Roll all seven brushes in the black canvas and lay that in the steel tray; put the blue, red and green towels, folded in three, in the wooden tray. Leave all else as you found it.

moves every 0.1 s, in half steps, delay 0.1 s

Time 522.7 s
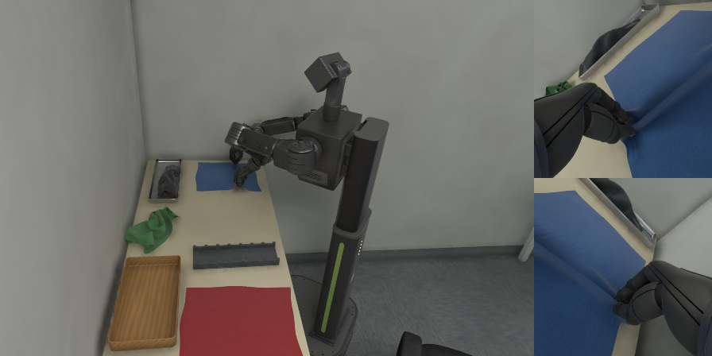C531 R479757710497600498401496485000t511532604i517542605m503541605r489539602l477540592e574693713 L488757658495600505599504515000t513468605i519459605m504459605r490462602l477460592e487669605

R500468500 L499472497e505470507
R500470500500500504500 L499474497500500504500e505476507
R498472499 L500474496e505476507
R501482498
R501488498
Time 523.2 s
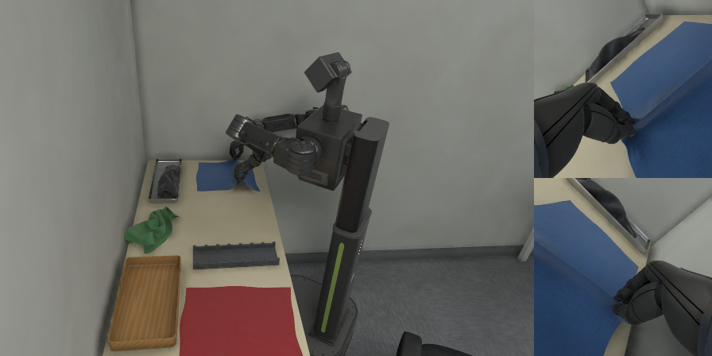C531 R479752710494600498401494485000t511532604i517542605m503541605r489539602l477540592e576691714 L487751658493600505599507515000t513468605i519459605m504459605r490462602l477460592e488662607

hold
L501498498
hold
R501494498 L501496498499500502500
R499480497500500504500 L498484495498500504500
R500464496499502506500 L495468493499502506500e504468502
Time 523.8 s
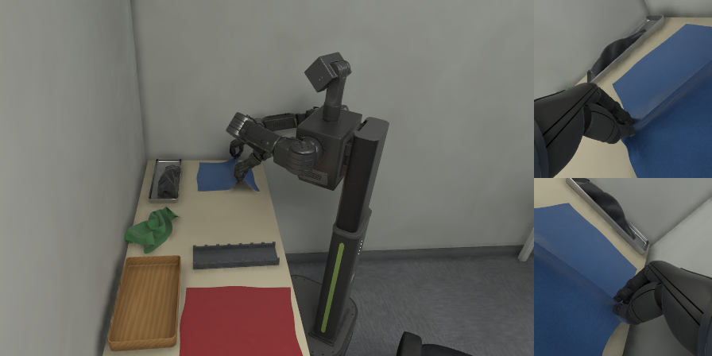C531 R479750710493600498401493485000t511532604i517542605m503541605r489539602l477540592e576690714 L487750658492600504599507515000t513468605i519459605m504459605r490462602l477460592e488661607

R498448495499502511500 L491450491499502511500e511444506
R499436493498502512500 L490440488498504512500e516434508
R497430492500502513500 L489434490498504512500e516432504
R497428492497504514500 L489432490498504512500e517436502
R498428490497504514500 L489432487499504515500e519434499
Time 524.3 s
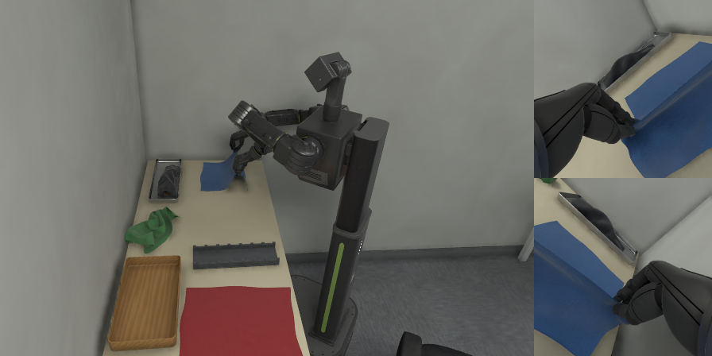C531 R478738709485599497402485487000t511532604i517542605m503541605r489539602l477540592e580687716 L485738657484599503598515513000t513468605i519459605m504459605r490462602l477460592e490650608

R498428490499504515500 L487432486499504515500e520436497
R496428486500506513500 L486432484499504515500e518436491
R496430482500506513500 L483432480498506512500e512442486
R493432474499508515500 L478434473498508512500e505444478
R494434468499510515500 L473438465500510513500
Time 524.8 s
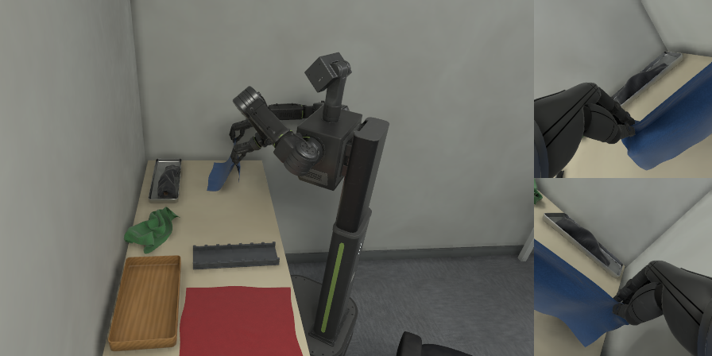C531 R476724706475597496404474491000t511532604i517542605m503541605r489539602l477540592e584683718 L481723654474596503596526509000t513468605i519459605m504459605r490462602l477460592e494635606

R492438460500512513500 L468442458500512513500
R490442454500514513500 L465444455500512513500
R490444450500514513500 L462448451500514513500e480458447
R490446450500516513500 L461448450500514513500e479462441
R490448450501516512500 L462450448500514513500e476464438
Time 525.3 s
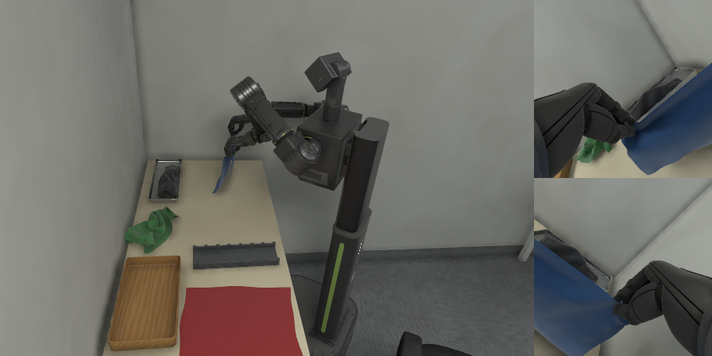C531 R474711697465594499406465501000t511532604i517542605m503541605r489539602l477540592e584683718 L474711645465593506594535499000t513468605i519459605m504459605r490462602l477460592e492623597

R489450447501516512500 L462450448500514513500
R490450445502516513500 L463452446501516512500
R491454443502516513500 L461454446501516512500
R491456439501516512500 L460458443502518510500
R490460434502518510500 L459462440502518510500
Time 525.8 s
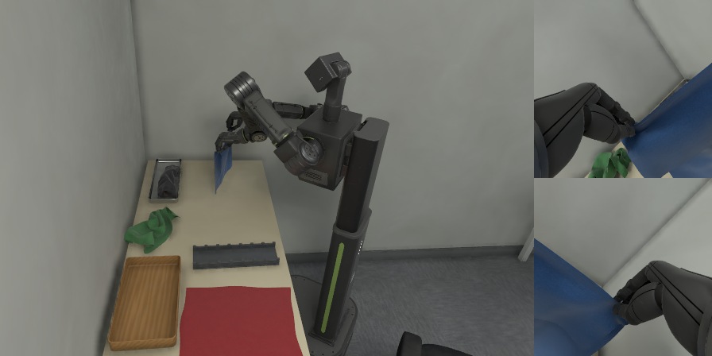C531 R472700686456590505411456512000t511532604i517542605m503541605r489539602l477540592e578686716 L465700634457590511589544488000t513468605i519459605m504459605r490462602l477460592e488614582

R490466429501518507500e435518477 L457468437501518507500
R491472427501518507500e429516472 L456474434501518507500e473494396
R491478427502518505500e427516466 L457478435501518507500e470506389
R491480423502518505500e424470481 L461482437502518505500e465524378
R492486426502516505500e423378505 L464486443502516505500e467538374
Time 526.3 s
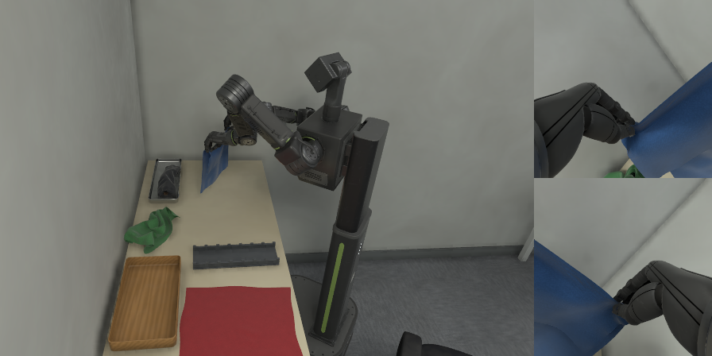C531 R469693671453587512416451524000t511532604i517542605m503541605r489539602l477540592e564691710 L455693621455587519584549476000t513468605i519459605m504459605r490462602l477460592e484611560

R494488434501512503500e426294511 L470490450501514503500e469550378
R498490452502512501500e431260489 L471490456501512503500e479554385
R498490456500516500500e431256446 L472488454501514503500e489560379
R497486449500518500500e427266394 L467486447502516505500e502574363
R495484445501520503500e433300365 L464486443502518505500e513580362
